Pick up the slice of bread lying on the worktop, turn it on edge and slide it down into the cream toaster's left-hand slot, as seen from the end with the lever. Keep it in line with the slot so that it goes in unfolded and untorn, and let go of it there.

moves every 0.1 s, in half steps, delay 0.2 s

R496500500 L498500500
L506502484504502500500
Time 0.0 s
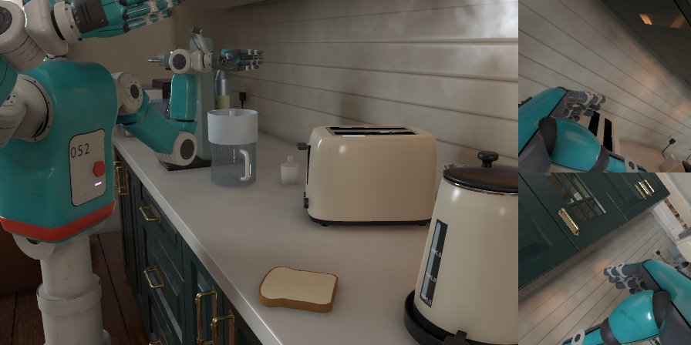C515 R471488395572483567565482426064t510492581i514569582m503570583r492570580l481569568e406539369 L495507517555497416416505445063t510508581i514431582m503430583r492430580l481431568e451561529

L518508462510504501500
L532516435518506500500
L544522416522508500500
L547526406526508499500
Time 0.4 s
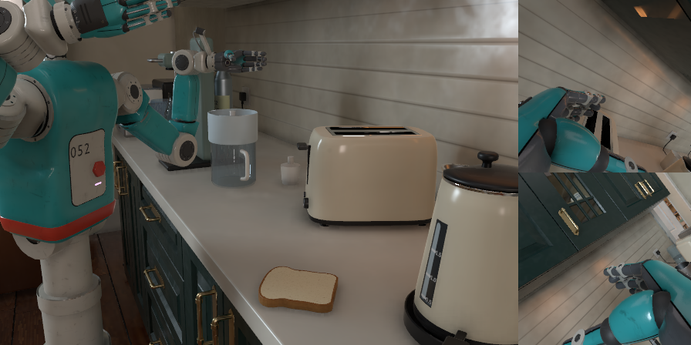C515 R471488395572483567565482426064t510492581i514569582m503570583r492570580l481569568e406539369 L499509510553503415415508448063t510508581i514431582m503430583r492430580l481431568e452562528

L548528402526508497500
L544532402525506494500
R498498502 L536536401527506493500
L528542400527504491500
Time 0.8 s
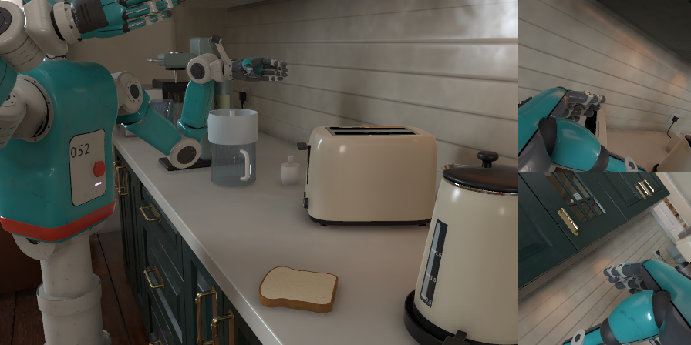C515 R471488395572483567565482426064t510492581i514569582m503570583r492570580l481569568e406539369 L509516490548518414413519455063t510508581i514431582m503430583r492430580l481431568e455560527

L520548399529502489500
L510550400532502485500
L501552404534500483500
L498550413534500481500
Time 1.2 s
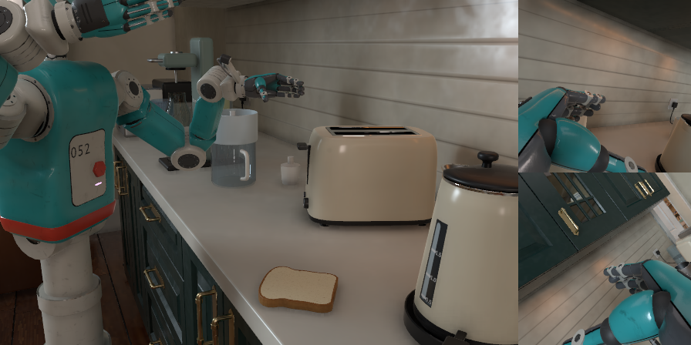C515 R472488395572483567565482426064t510492581i514569582m503570583r492570580l481569568e406539369 L514524471549530418414532461063t510508581i514431582m503430583r492430580l481431568e460561522

L495548423534500481500
L494544433534498481500
L496542441534498481500
L497538445534498479500
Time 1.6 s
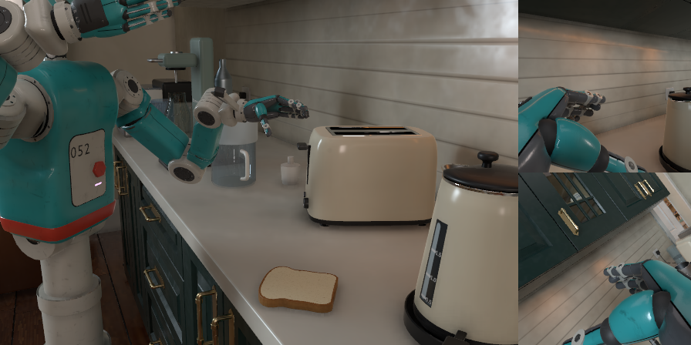C515 R471488395572483567565482426064t510492581i514569582m503570583r492570580l481569568e406539369 L514536452555544428421554473063t510508581i514431582m503430583r492430580l481431568e462567509

L501538448532498479500
L505538450532498481500
L507536450534498483500
L507536452534498481500
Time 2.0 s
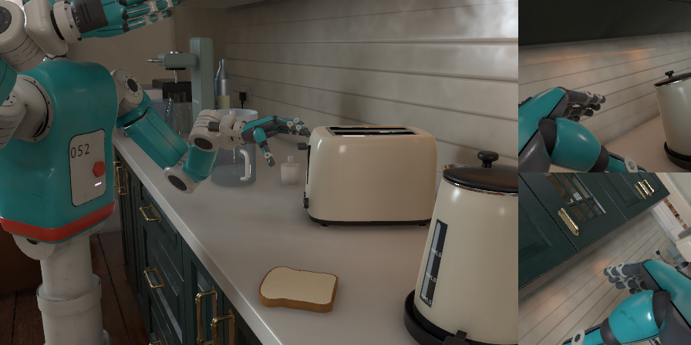C515 R471488395572483567565482426064t510492581i514569582m503570583r492570580l481569568e406539369 L515545441562551441430570487063t510508581i514431582m503430583r492430580l481431568e462569501

L509536453534498481500
L511540451534498483500
L511546449534500483500
L511552447532500485500e506494458
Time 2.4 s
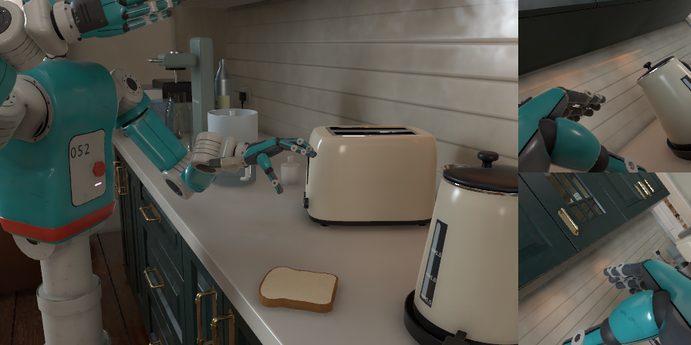C515 R471488395572483567565482426064t510492581i514569582m503570583r492570580l481569568e406539369 L517553430570555455440580505063t510508581i514431582m503430583r492430580l481431568e463570493

L513558445525498486500e503492450
L513562447517500492500
L511562451511500495500
L508556459
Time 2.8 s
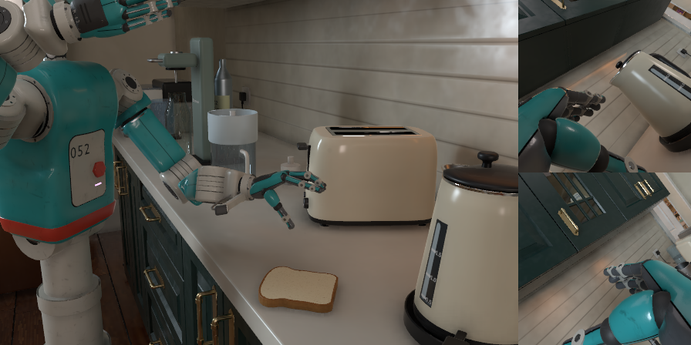C515 R471488395572483567565482426064t510492581i514569582m503570583r492570580l481569568e406539369 L520565419576556466448583520063t510508581i514431582m503430583r492430580l481431568e463569483

L507546469502500500500
L504530482
L501512494
hold
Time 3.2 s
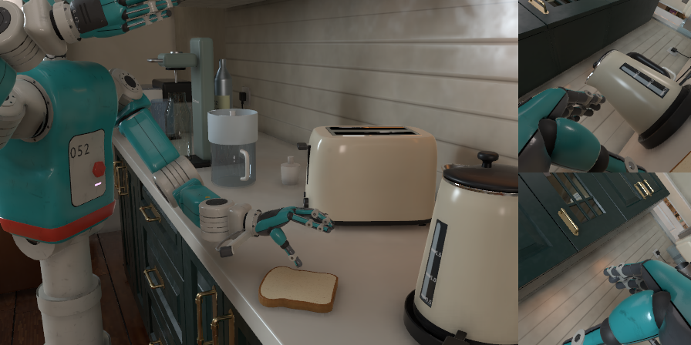C515 R471488395572483567565482426064t510492581i514569582m503570583r492570580l481569568e406539369 L522575411576556468449583522063t510508581i514431582m503430583r492430580l481431568e461567476

hold
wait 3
L497496506
L497496508
L497496508
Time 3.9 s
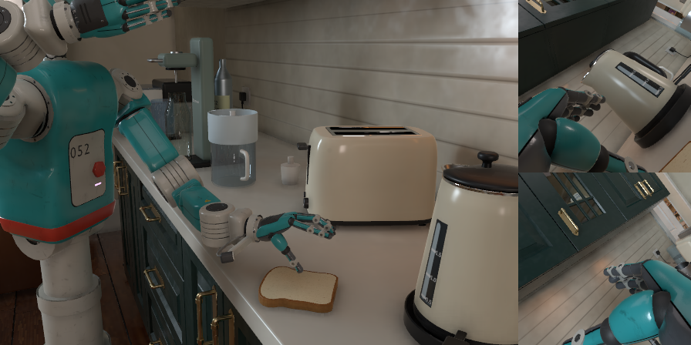C515 R471488395572483567565482426064t510492581i514569582m503570583r492570580l481569568e406539369 L522575411576556468449583522063t510508581i514431582m503430583r492430580l481431568e461567474

hold
hold
L495514506
L493528507
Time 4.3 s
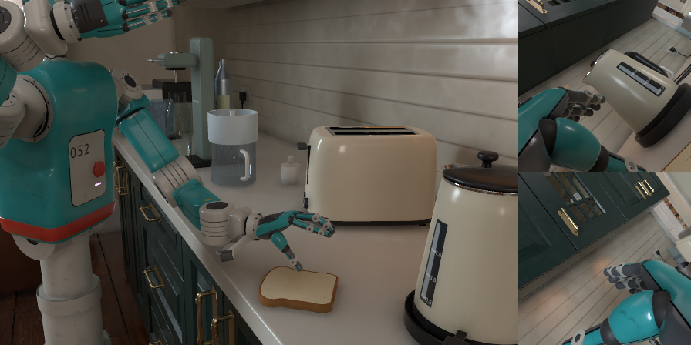C515 R471488395572483567565482426064t510492581i514569582m503570583r492570580l481569568e406539369 L522575411576556468449583522063t510508581i514431582m503430583r492430580l481431568e461567475

L493532509
L491528509
L481518512
L468506517
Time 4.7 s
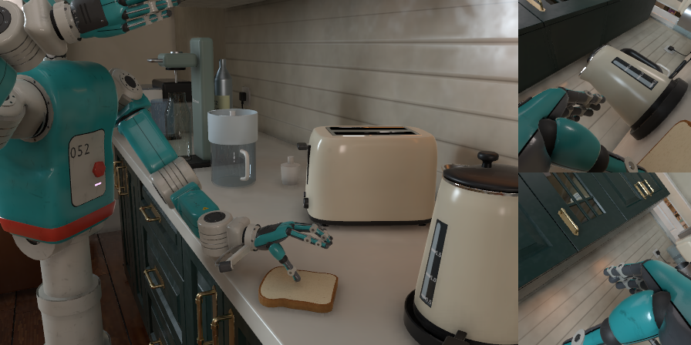C515 R471488395572483567565482426064t510492581i514569582m503570583r492570580l481569568e406539369 L521581412576556468449583522063t510508581i514431582m503430583r492430580l481431568e460568475

L454498522
L443498525
L437498526t500502499
L437498528
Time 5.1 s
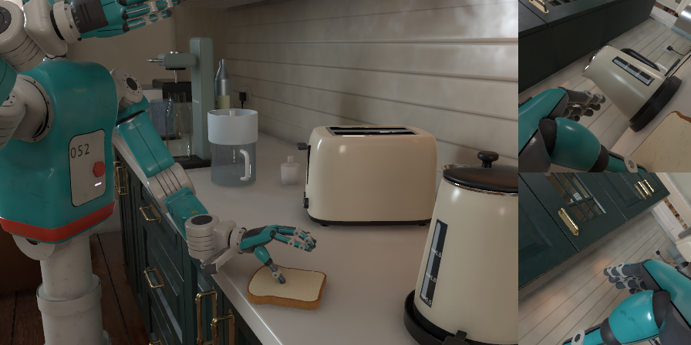C515 R471488395572483567565482426064t510492581i514569582m503570583r492570580l481569568e406539369 L512582416576556468449583522063t510507582i514431582m503430583r492430580l481431568e455573481

L443498527e477516532
L452500521
L464500517t500502500
L475496512
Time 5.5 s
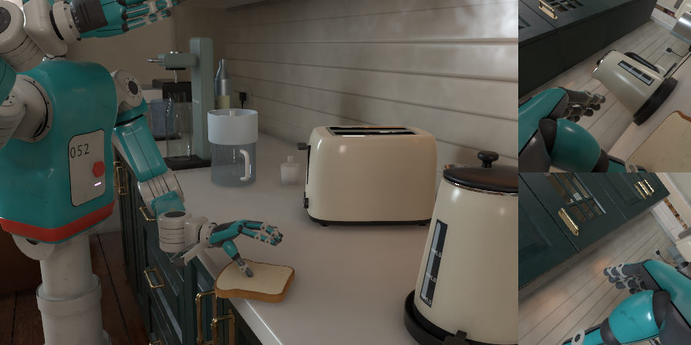C515 R471488395572483567565482426064t510492581i514569582m503570583r492570580l481569568e406539369 L501582421576556468449583522063t510507581i514431582m503430583r492430580l481431568e449577488

L485482507497502494500t500502499
L487470505493504485500
L467472507488506479500t499500500
L443482509485508472500t500499501
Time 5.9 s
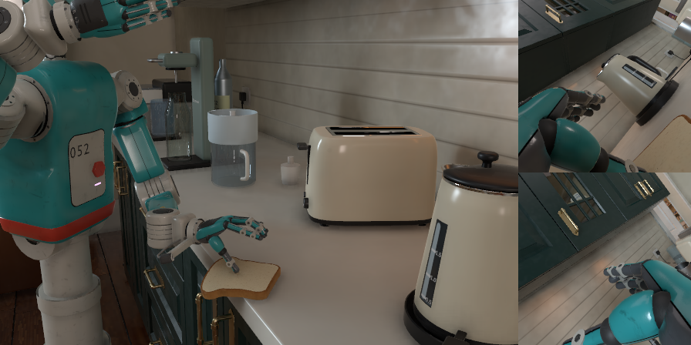C515 R471488395572483567565482426064t510492581i514569582m503570583r492570580l481569568e406539369 L497580422578553466451585521063t510509581i514431582m503430583r492430580l481431568e448578490

L425492509483510470500
L423498509485510468500
L431512507485508470500
L445530507485508470500
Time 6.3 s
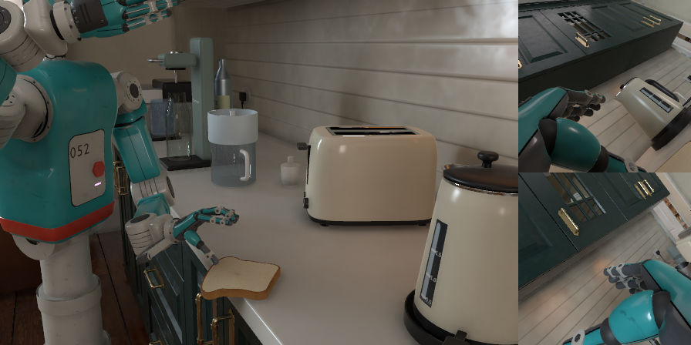C515 R471487395572483567565482426064t510492581i514569582m503570583r492570580l481569568e406539369 L483576423584531456472595513063t510508581i514431582m503430583r492430580l481431568e443579494

L463552504486508475500
L480566504488508477500
L489560505492506483500
L493544505493504489500
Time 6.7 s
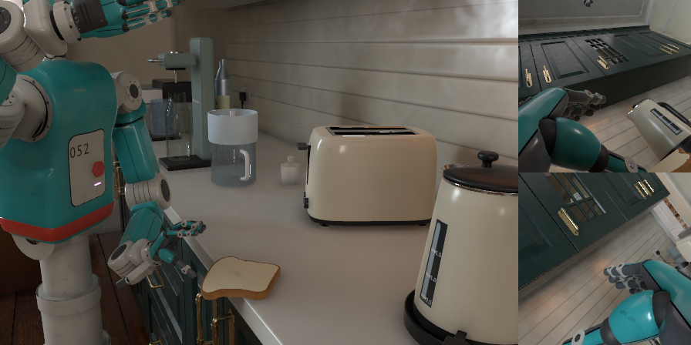C515 R471488395572483567565482426064t510492581i514569582m503570583r492570580l481569568e406539369 L475584423586512450489599506063t510508581i514431582m503430583r492430580l481431568e442580493

L496524504497502494500
hold
hold
hold
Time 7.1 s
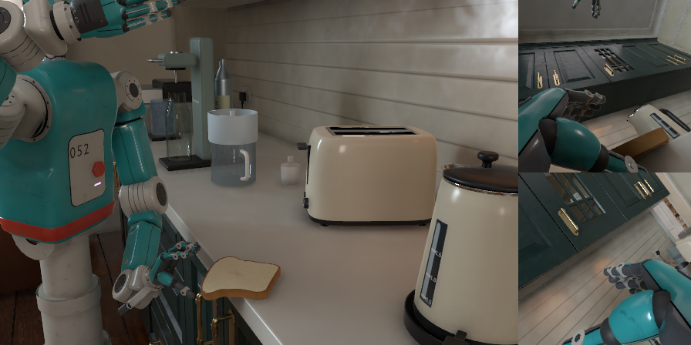C515 R471488395572483567565482426064t510492581i514569582m503570583r492570580l481569568e406539369 L474592424585503447498600502063t510508581i514431582m503430583r492430580l481431568e441579486

hold
hold
L500500502
hold
L500498502
L500498502
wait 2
L510500503t500488501i500512501m500512500r500512500l500509504
L522502504
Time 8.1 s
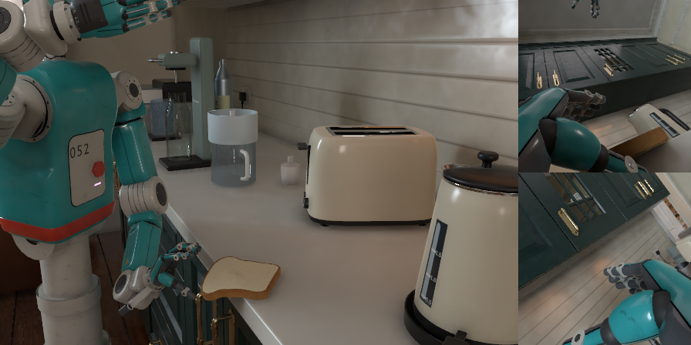C515 R471488395572483567565482426064t510492581i514569582m503570583r492570580l481569568e406539369 L475592423585503447497600502063t510508581i514431582m503430583r492430580l481431568e442579485

L528502505t500488500i500512500m500512500r500511500l500509504
L528502505t500491499i500509499m500507500r500510500l500509501
L522500504t500497500i500503500m500505500r500505500
L516500506t500496500i500504500m500505500r500505500
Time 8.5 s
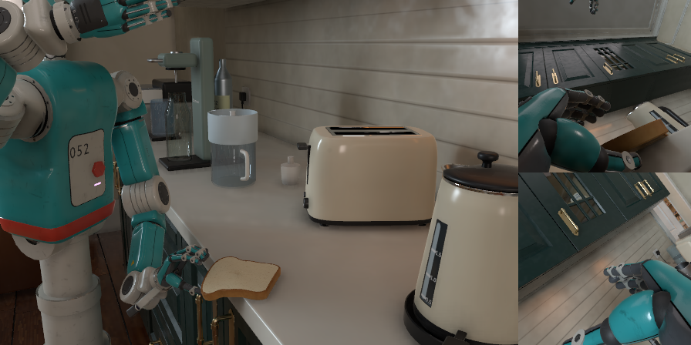C515 R471488395572483567565482426064t510492581i514569582m503570583r492570580l481569568e407539369 L479592424585503447497600502042t510495582i514444583m503443583r492442580l481441572e444578484

L508500505t500496500m500502500l500501500
Lt500490498i500506499m500502499
Lt500498500i500502500m500502500
Lt500502500i500499500m500501500
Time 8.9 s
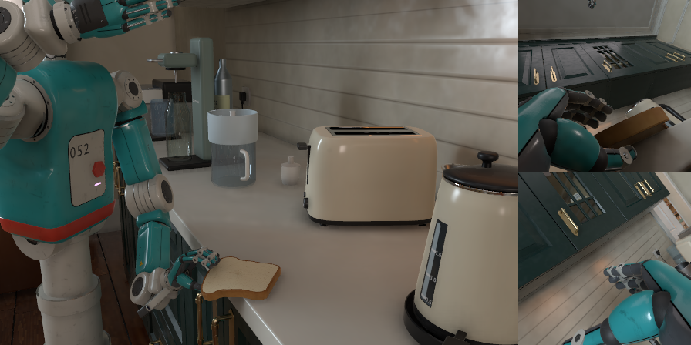C515 R471488395572483567565482426064t510492581i514569582m503570583r492570580l481569568e406539369 L482593424585503447497600502033t510491582i514448583m503448583r492448580l481447572e445578484

hold
Lt500502500
Lt500497500i500504500m500503500r500504500l500503500
Lt500493501i501503501m499503501l499506500
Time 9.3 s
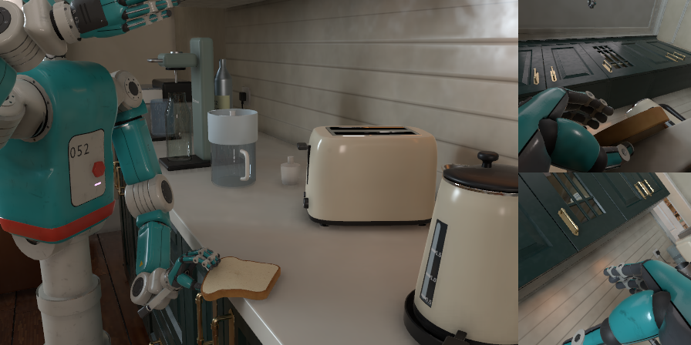C515 R471488395572483567565482426064t510492581i514569582m503570583r492570580l481569568e406539369 L482593424585503447497600502031t510489582i514449583m503449583r492448580l481447572e445578484

Lr500504500l500506500
Lt500493501i501503501m500503501r500504500l500506500
Lt501492500m500503501r500504500l501504500
Lt501493499i500503500m500503500r500504500
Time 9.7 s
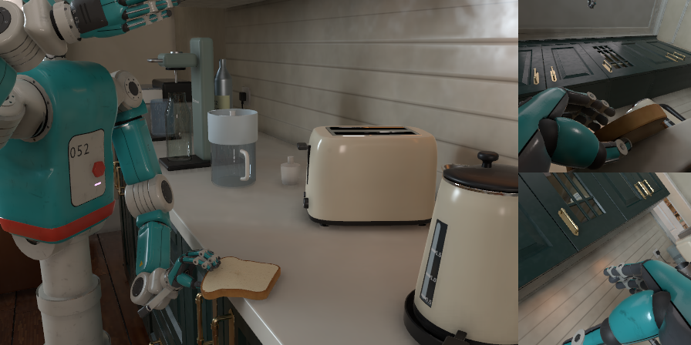C515 R471488395572483567565482426064t510492581i514569582m503570583r492570580l481569568e406539369 L482593424585503447497600502021t510483583i515452584m502452584r492453581l481453572e445578484

Li499504500m500504500
Li499504499m500504499
Li499504500m500504500
Li500505499m500504499
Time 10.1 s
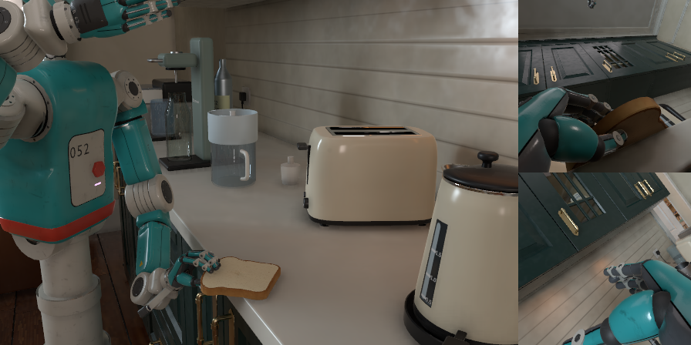C515 R471488395572483567565482426064t510492581i514569582m503570583r492570580l481569568e406539369 L482593424585503447497600502010t511477582i514456584m502456584r492457581l482456572e445578484

Lm501504499
Li500504499m501504499
hold
hold
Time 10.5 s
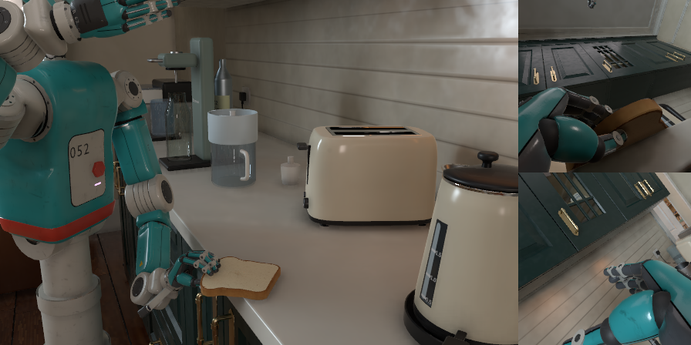C515 R471488395572483567565482426064t510492581i514569582m503570583r492570580l481569568e406539369 L482593424585503447497600502007t511477582i514461583m503461583r492457580l482456572e445578484

L502490504494496503500
L504478504487492507500
L507468507483488510500
L509460507479486514500
L513452509474482516500
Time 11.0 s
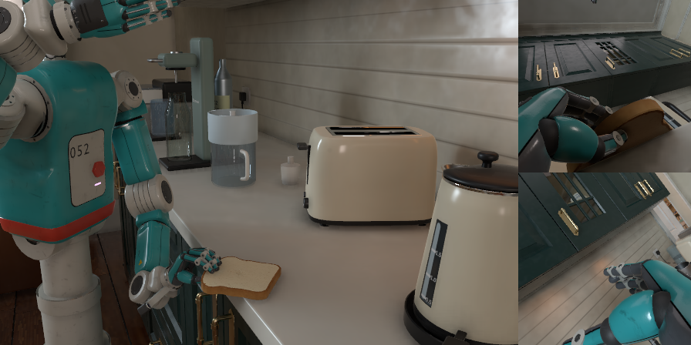C515 R471488395572483567565482426064t510492581i514569582m503570583r492570580l481569568e406539369 L483590424587503450494600496006t511477582i514461583m503462583r492457580l482456572e444578484

L515446510472482517500
L517442512470480517500
L519438516470480517500
L522430522470480517500
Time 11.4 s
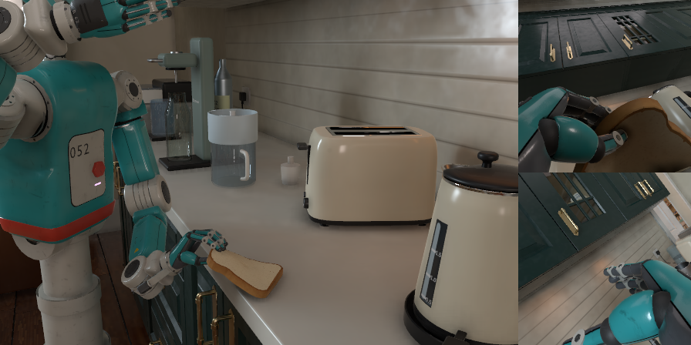C515 R471488395572483567565482426064t510492581i514569582m503570583r492570580l481569568e406539369 L486580426592506460484596477006t511477582i514461583m503462583r492457580l482456572e443579485

L525424529470482517500
L533414537470482517500
L538406544472480517500
L540400548472480517500
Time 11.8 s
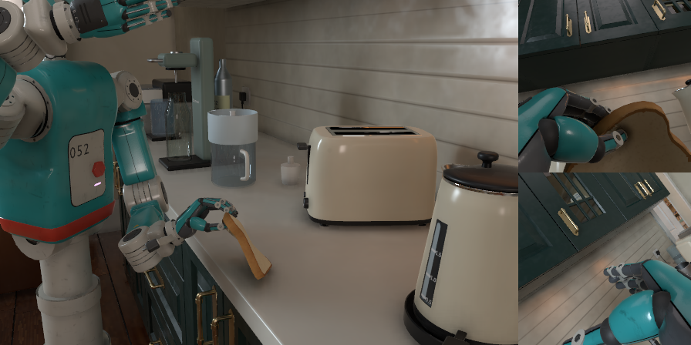C515 R471488395572483567565482426064t510492581i514569582m503570583r492570580l481569568e407539369 L492566431595511472477586454006t511477582i514461583m503462583r492457580l482456572e443579484

L541400550470480515500e537482473
L541400550470480515500e563470474
L542400548472482517500e571458469
L542400548472482517500e576446467
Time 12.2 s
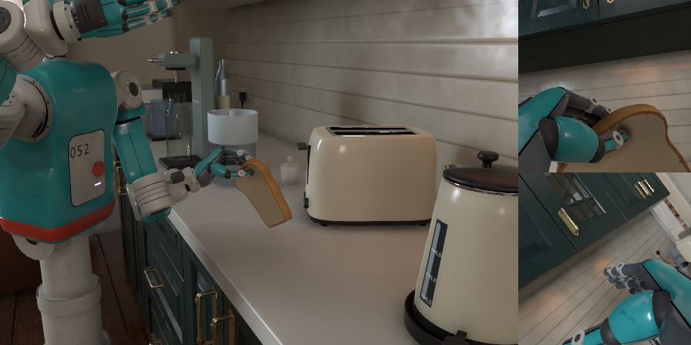C515 R471488395572483567565482426064t510492581i514569582m503570583r492570580l481569568e406539369 L499548439597518481475573437005t511477582i514462583m503462583r492457580l482456572e446577481

L539400550472482515500e579432470
L541404554472480515500e573426473
L546410561472480517500e560422478
L552426567472482517500e550428487
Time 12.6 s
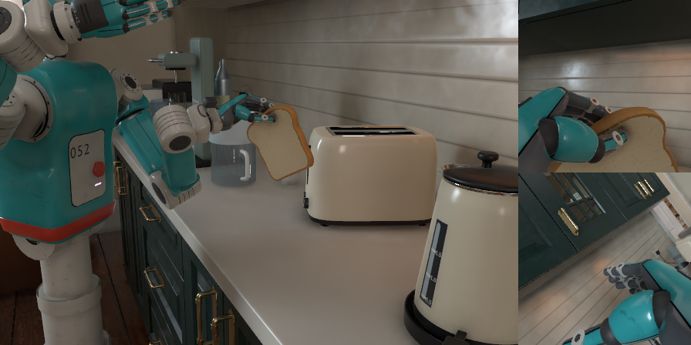C515 R471488395572483567565482426064t510492581i514569582m503570583r492570580l481569568e406539369 L510525450596528491477553419005t511477582i514462583m503462583r492457580l482456572e466562474

L557444576474482516500e542438502
L563466580477484512500e536452520
L566482583479486510500e530464527
L566494585481488510500e523472528
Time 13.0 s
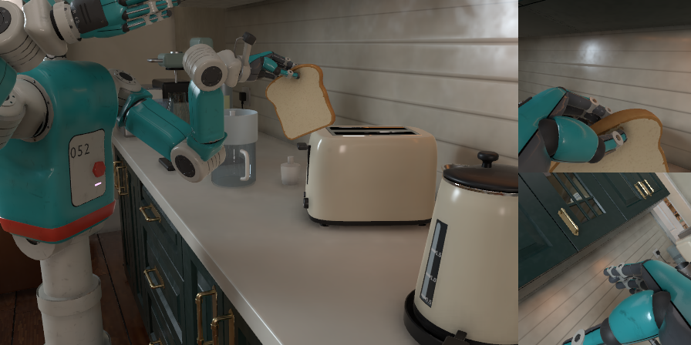C515 R471488395572483567565482426064t510492581i514569582m503570583r492570580l481569568e406539369 L521512464592539497483534408005t511477582i514462583m503462583r492457580l482456572e475549474

L564502585483488510500e519474528
L564504583483488510500e519468528
L565504581483488510500e519460528
L565504581483488510500e521452534
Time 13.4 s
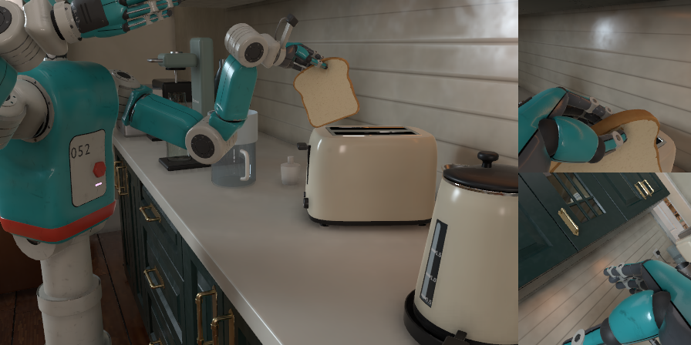C515 R471487395572483567565482426064t510492581i514569582m503570583r492570580l481569568e406539369 L536511481589545499489520403005t511477582i514462583m503462583r492457580l482456572e479543480

L563504580483488510500e519444536
L559504576483488510500
L550502565485490509500
R496500502 L535504550489494505500
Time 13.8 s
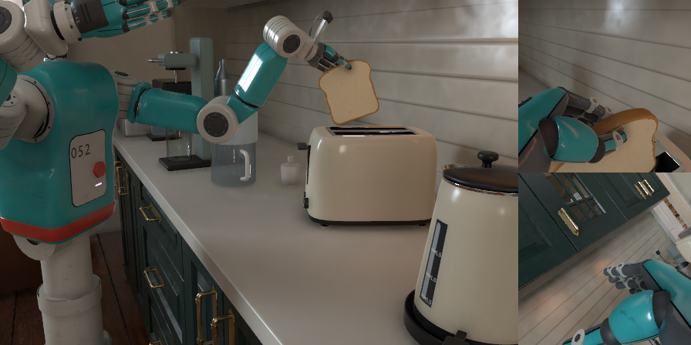C515 R471488395572483567565482426064t510492581i514569582m503570583r492570580l481569568e406539369 L550512497585552501496507400005t511477582i514462583m503462583r492457580l482456572e483532487

L523502534494496503500
L508500517
hold
hold
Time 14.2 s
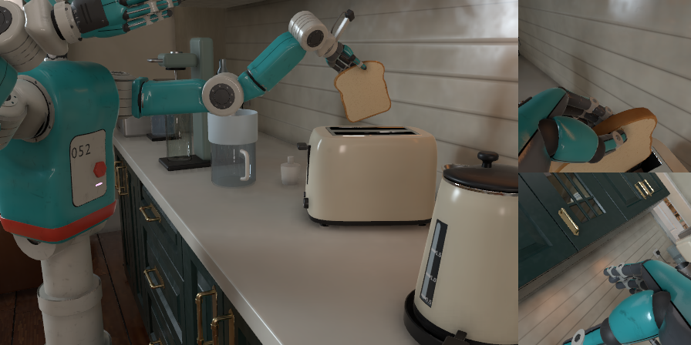C515 R471488395572483567565482426064t510492581i514569582m503570583r492570580l481569568e406539369 L558513507583556500501500400005t511477582i514462583m503462583r492457580l482456572e484523490

hold
hold
hold
hold
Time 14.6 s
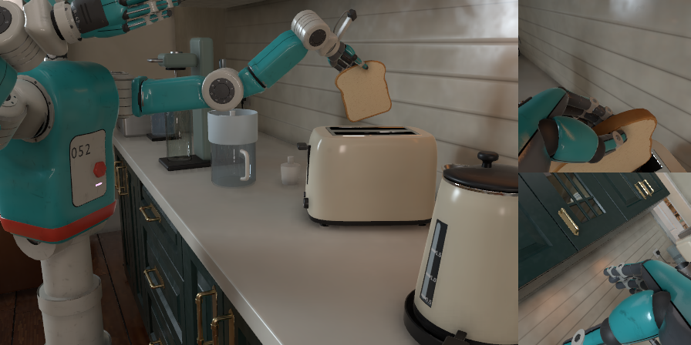C515 R471488395572483567565482426064t510492581i514569582m503570583r492570580l481569568e406539369 L558513507583556501501500400005t511477582i514462583m503462583r492457580l482456572e484523490

hold
hold
hold
hold
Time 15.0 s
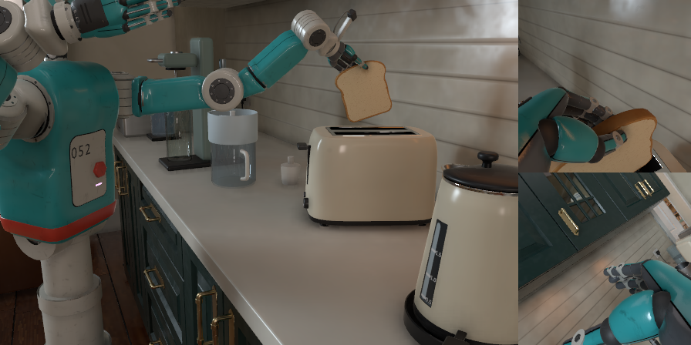C515 R471488395572483567565482426064t510492581i514569582m503570583r492570580l481569568e406539369 L558513507583556501501500400005t511477582i514462583m503462583r492457580l482456572e484523490

hold
hold
hold
hold
